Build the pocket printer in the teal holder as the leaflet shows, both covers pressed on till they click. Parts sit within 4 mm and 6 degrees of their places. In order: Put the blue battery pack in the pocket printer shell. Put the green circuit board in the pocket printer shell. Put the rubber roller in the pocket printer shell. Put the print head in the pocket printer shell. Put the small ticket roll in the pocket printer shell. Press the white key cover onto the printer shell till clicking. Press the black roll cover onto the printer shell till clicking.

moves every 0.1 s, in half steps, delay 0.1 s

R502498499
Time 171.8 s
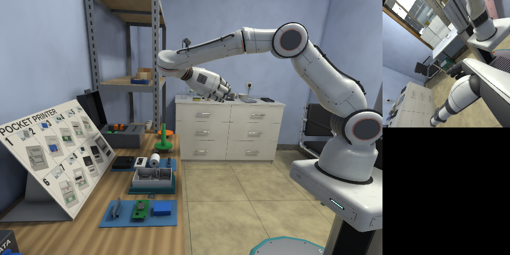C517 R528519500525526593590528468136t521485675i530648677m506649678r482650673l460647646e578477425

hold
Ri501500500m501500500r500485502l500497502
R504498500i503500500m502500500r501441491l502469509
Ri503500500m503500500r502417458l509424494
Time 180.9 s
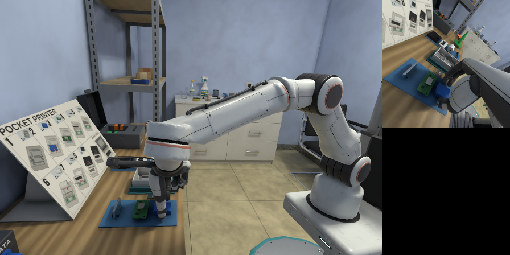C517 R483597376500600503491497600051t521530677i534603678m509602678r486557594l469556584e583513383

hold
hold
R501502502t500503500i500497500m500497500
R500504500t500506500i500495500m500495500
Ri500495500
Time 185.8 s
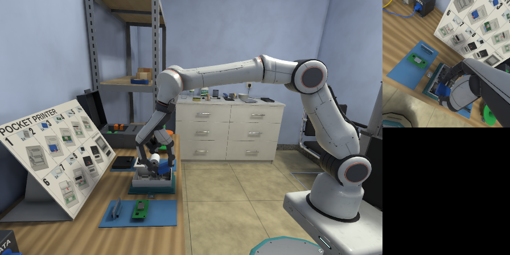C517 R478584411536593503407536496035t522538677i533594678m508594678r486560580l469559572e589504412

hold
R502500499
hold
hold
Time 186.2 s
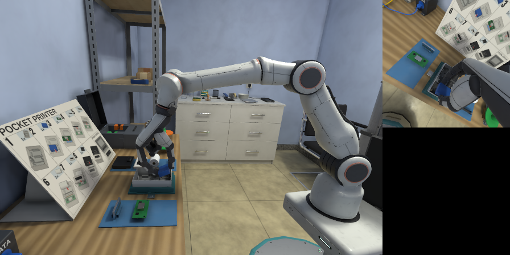C517 R479586411536593502407536495035t522538677i533594678m508594678r486560580l469559572e588504412

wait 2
R503502501
R503506501502500499500
R503510501
R502510499
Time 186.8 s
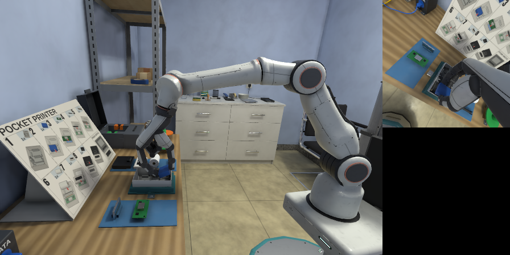C517 R479588411537593503407537495035t522538677i533594678m508594678r486560580l469559572e588504412

R502510499
R502508499
R503510501t500510498m500495498r499501499
R503510501
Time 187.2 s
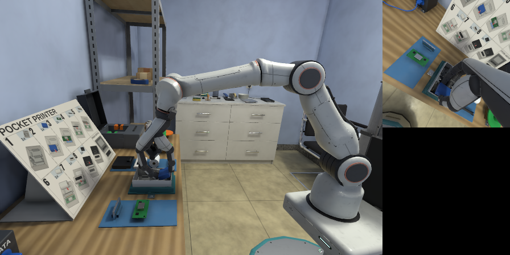C517 R479590411537593503407537495035t522538677i533594678m508594678r486560580l469559572e588504411

hold
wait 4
R502500499
hold
R502498499
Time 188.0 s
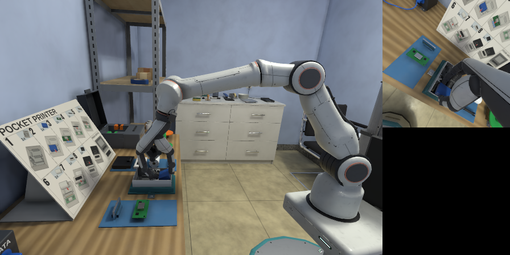C517 R479591411537593503407537495035t521538677i533594678m509594678r485560579l469560572e588504411

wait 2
Rt500506499i500497499m500497499
Rt500501500i500499500m500499500
R502496499t500499500i500501500m500501500
R502494499t500499500i500502500m500502500
R503490501t500498500i500503500m500502500
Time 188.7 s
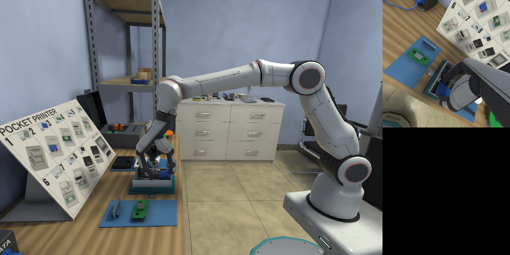C517 R479591411537593503407537495038t521536677i534595678m509595678r485560579l469560572e588504411

R503488501t500498500i500503500m500503500
R501484502t500497500i500504500m500504500r500500504l500500503
R500478500r500498505l500499505
R502468499r500497509l501497509
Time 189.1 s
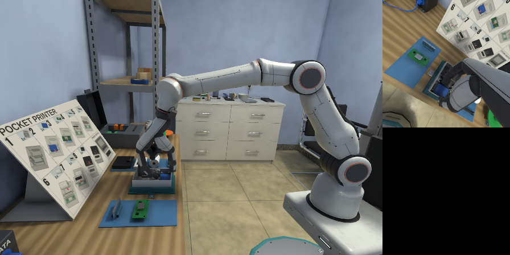C517 R479588411537593503407537495044t521534677i534599678m509599678r485560581l468559574e588504411

R502462499r500499505l501498505
R502474499r500500503
Rr500500503l500500502
hold
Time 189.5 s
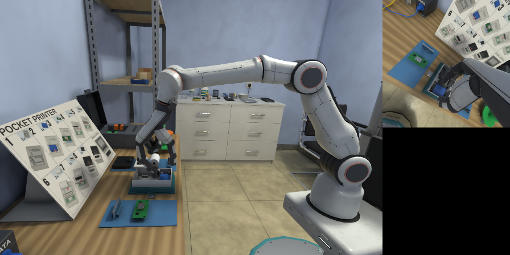C517 R479583411536593503407537495046t521533677i534600678m509600678r486558588l469557580e589503411

R501498502r500500503l501500502
R500496500r500500503l501500502
R497498484498500505500
R493498464498500512500r500499502l500499501
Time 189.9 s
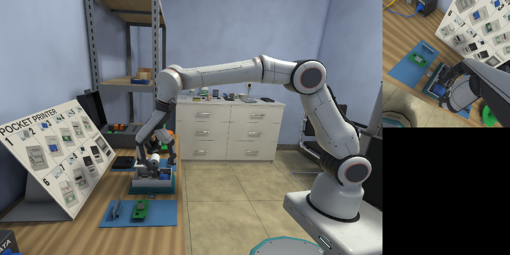C517 R478583411536593503407536495046t521533677i534600678m509600678r486558592l469557583e589503411

R488496442500498520500l501499501
R481496427499498527500
R480498419498500529500
R480498419497500528500
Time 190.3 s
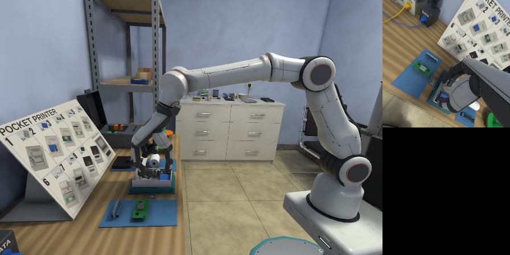C517 R474583397522598502403522494046t521533677i534600678m509600678r486557594l470556584e595499407

R480500419497500528500
R481504426497500528500
R487516440497498523500
R493526464498498516500
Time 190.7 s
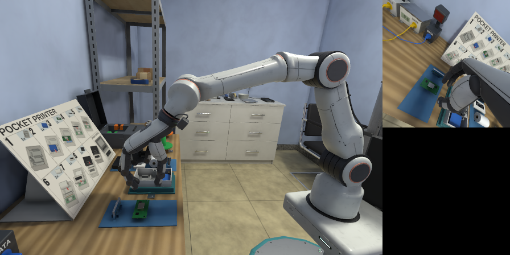C517 R468584380503600501400503493046t521533677i534600678m509600678r486557594l470556584e600497403

R497530484
R500526496
R503514501
hold
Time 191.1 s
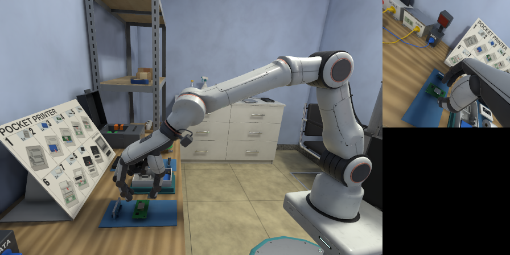C517 R467590377498600500400498492046t521533677i534600678m509600678r486557594l470556584e599498402

hold
hold
R506486515499502498500
R511474530
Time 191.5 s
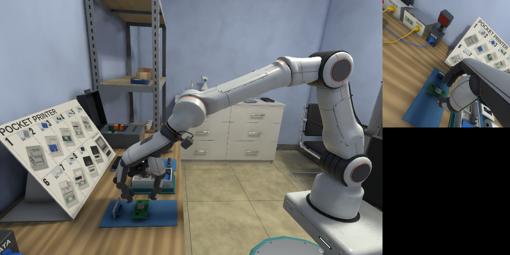C517 R468590377498600500400498493046t521533677i534600678m509600678r486557594l470556584e600497402

R521466552500500496500
R528470569500500491500
R529478577500500489500
R531488580500500489500
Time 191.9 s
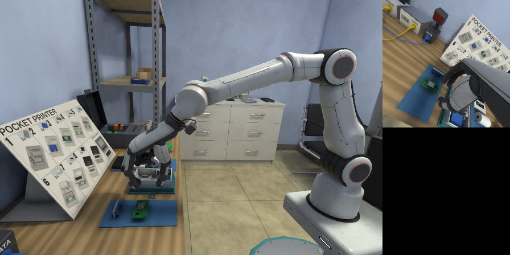C517 R472584389502600500400502493046t521533677i534600678m509600678r486557594l470556584e604495406

R531496580500502489500
R533502580500502491500
R528510564500500491500
R521516548501500493500
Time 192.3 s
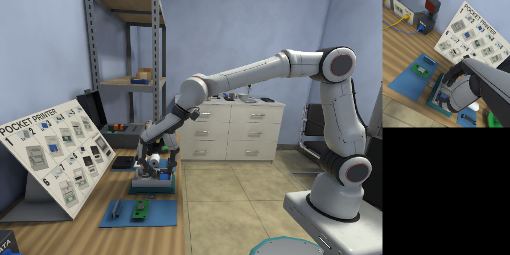C517 R479584406509600500401509494046t521533677i534600678m509600678r486557594l470556584e607494411

R510520524
R503522507
R503514501
hold
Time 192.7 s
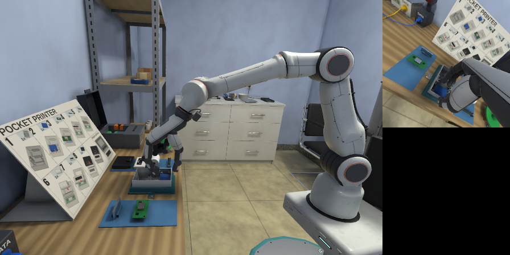C517 R481588411511599500401511494046t521533677i534600678m509600678r486557594l470556584e606494411

R502496499
hold
hold
R503502501
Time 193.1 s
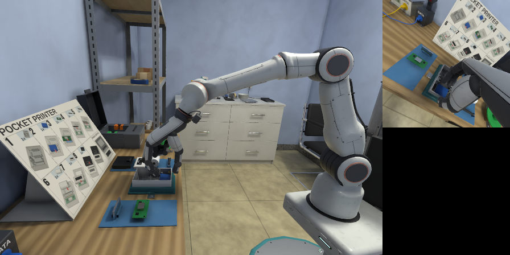C517 R481588411511599500401511494046t521533677i534600678m509600678r486557594l470556584e606494411

R503506501502500499500
R505508502
R507506501
R507504501
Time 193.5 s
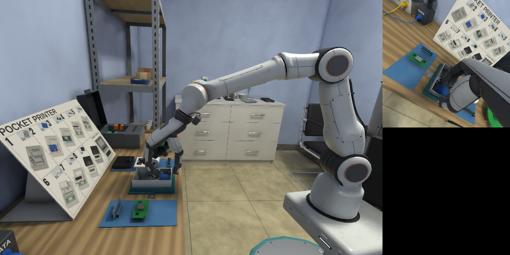C517 R482590411512599501401512494046t521533677i534600678m509600678r486557594l470556584e606494411

R507502501
R507502501
R507502501
hold
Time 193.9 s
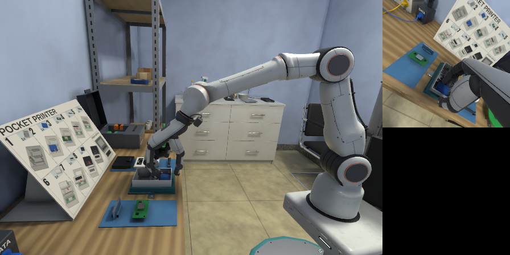C517 R483591411512599501401512494046t521533677i534600678m509600678r486557594l470556584e607494411

R504504500
hold
R503498501500500500500
hold
